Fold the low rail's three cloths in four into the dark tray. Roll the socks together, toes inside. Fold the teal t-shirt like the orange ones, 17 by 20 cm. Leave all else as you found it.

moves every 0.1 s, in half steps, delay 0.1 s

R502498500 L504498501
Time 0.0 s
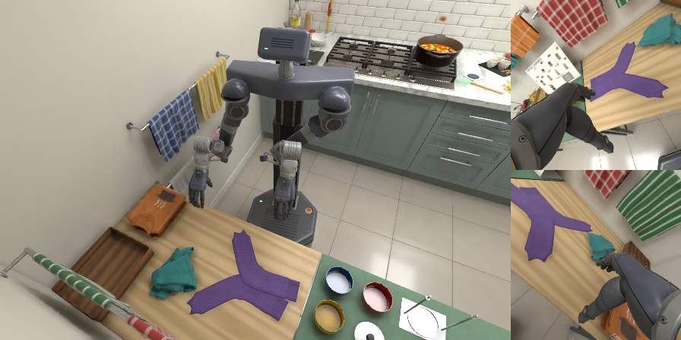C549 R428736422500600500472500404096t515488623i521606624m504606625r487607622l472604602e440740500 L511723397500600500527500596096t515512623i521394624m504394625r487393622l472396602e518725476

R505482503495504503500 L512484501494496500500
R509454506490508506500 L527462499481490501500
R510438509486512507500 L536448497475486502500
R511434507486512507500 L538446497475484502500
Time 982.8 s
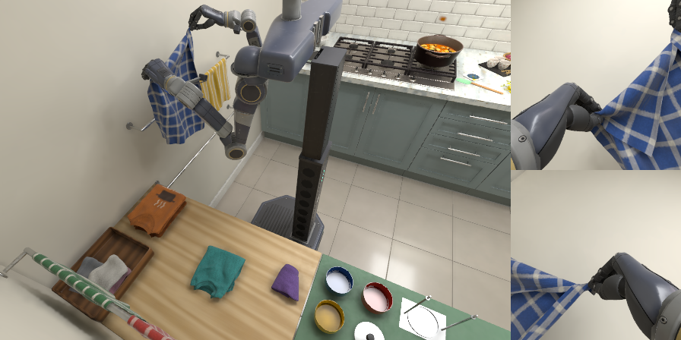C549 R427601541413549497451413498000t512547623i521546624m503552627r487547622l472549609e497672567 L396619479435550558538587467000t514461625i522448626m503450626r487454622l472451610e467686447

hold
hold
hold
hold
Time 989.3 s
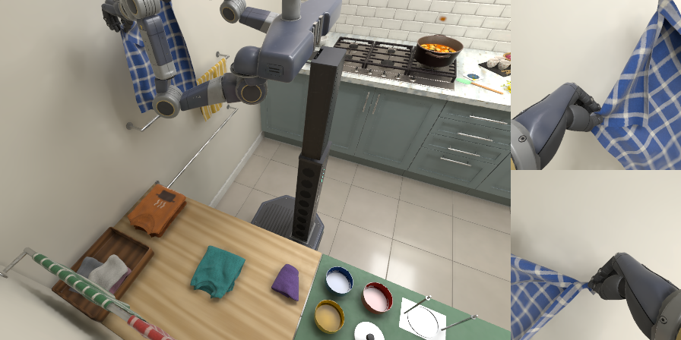C549 R412549547446584506417446509000t512548623i521545624m502553628r487547622l472549609e470592566 L382578486457582537562557446000t514461625i522448626m503450626r487454622l472451610e415627445

hold
hold
hold
hold
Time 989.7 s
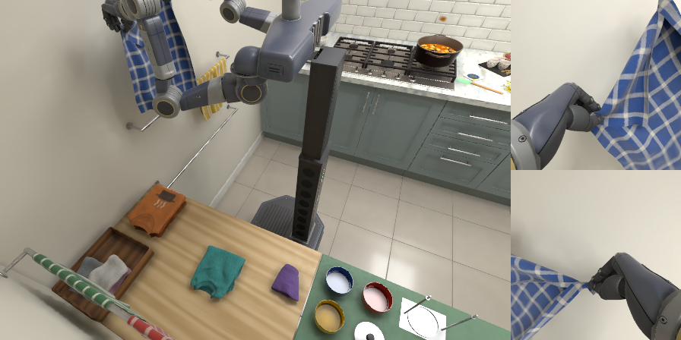C549 R412549547446584506417446509000t512548623i521545624m502553628r487547622l472549609e470592566 L382578486457582537562557446000t514461625i522448626m503450626r487454622l472451610e415627445

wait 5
R494498509500502502500 L494498507501500502500
R484498514501504502500 L484498514501498502500
R479500517501504504500 L481500518501498502500
R479500519501504504500 L481500518503498503500
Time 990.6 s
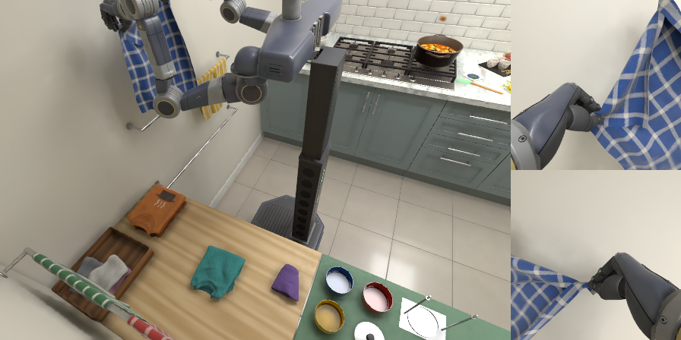C549 R409548549445583507417444510000t512548623i521545624m502553628r487547622l472549609e470593566 L380578488455581538562558447000t514461625i522448626m503450626r487454622l472451610e416627446

R479500517501506504500 L480500515503498503500
R481498516500506506500 L481498516503498503500
R481498516500504506500 L482498514503498505500
R481498518501504504500 L482498514503498505500
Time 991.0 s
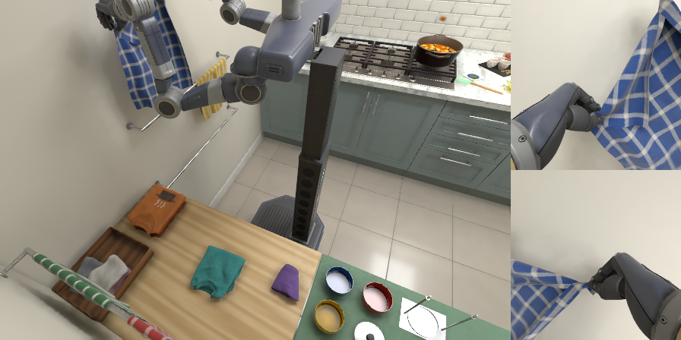C549 R403548552442581510420441513000t512548623i521545624m502553628r487547622l472549609e470594567 L374578492453579539561561449000t514461625i522448626m503450626r487454622l472451610e416629447

R481500518501504504500 L483500516501498502500
R481500518501504504500 L481500516501498502500
R481498518500506506500 L481498516503496503500
R481498516500506506500 L481498516503498503500
